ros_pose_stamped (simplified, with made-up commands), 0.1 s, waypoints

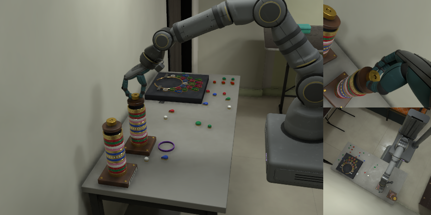R 611 28 213, -1 0 -100, 99 13 -1, 22, tips 13 22 104, 18 57 105, 4 57 105. Base. Camera 262 980 709, 23 -85 -48, -97 -24 -4
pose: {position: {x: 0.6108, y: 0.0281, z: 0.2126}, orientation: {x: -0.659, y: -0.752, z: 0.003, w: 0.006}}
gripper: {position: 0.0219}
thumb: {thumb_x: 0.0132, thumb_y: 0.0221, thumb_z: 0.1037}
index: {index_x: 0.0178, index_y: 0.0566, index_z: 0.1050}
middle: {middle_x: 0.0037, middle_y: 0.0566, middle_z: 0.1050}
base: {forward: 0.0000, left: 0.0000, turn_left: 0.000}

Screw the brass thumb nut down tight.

pose: {position: {x: 0.6102, y: 0.0272, z: 0.2120}, orientation: {x: -0.841, y: -0.541, z: 0.003, w: 0.002}}
gripper: {position: 0.0077}
thumb: {thumb_x: 0.0140, thumb_y: 0.0318, thumb_z: 0.1013}
index: {index_x: 0.0171, index_y: 0.0469, index_z: 0.1023}
middle: {middle_x: 0.0032, middle_y: 0.0511, middle_z: 0.1030}
base: {forward: 0.0000, left: -0.0001, turn_left: 0.000}
